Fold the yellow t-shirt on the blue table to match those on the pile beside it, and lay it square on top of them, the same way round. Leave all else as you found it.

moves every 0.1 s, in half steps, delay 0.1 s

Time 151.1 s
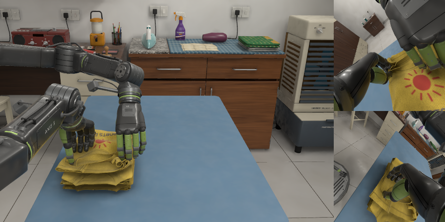C522 R440613448500600500497500600042t515518624i521575625m504575625r487576622l473578610e426570351 L474611451501600494491506599000t516452621i522440626m504442625r488447622l472445609e418566527

hold
Ri500501500
hold
R498502498
Rr501501500
hold
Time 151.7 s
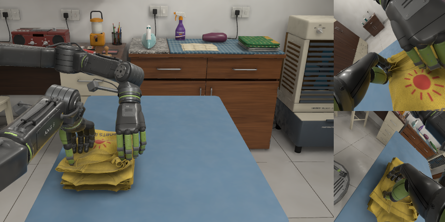C522 R440614448500600500497500600042t515518624i521575625m504575625r487576622l473578610e426570351 L474611451501600494491506599000t516452621i522440626m504442625r488447622l472445609e418566527

R498500500t501505499i500499500m500499500r500495500l500494500
R498500502t501512498i500495499m500497499
R498502502t502521496i500490499m500494499
R498502502t502528491i500484497m500492498r500497500l499498500
Rt502525491i499485496m500491498r500496500l499497500
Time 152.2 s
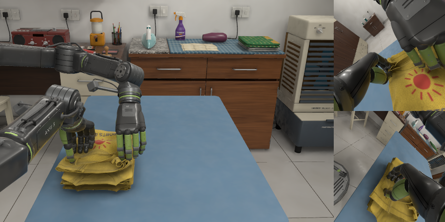C522 R440614448500600500497500600027t516529623i521571624m504573624r487571622l473573610e426571351 L474611451501600494491506599000t516452621i522440626m504442625r488447622l472445609e418566527

R498500500t501513496i499490498m500492499r500494500l500495500
R498500502t500504500i500494499r500494500l500494500
Rt500500501i500496500m500497500r500494500l500495500
R498502502t500499501m500497500r500495500l500496500
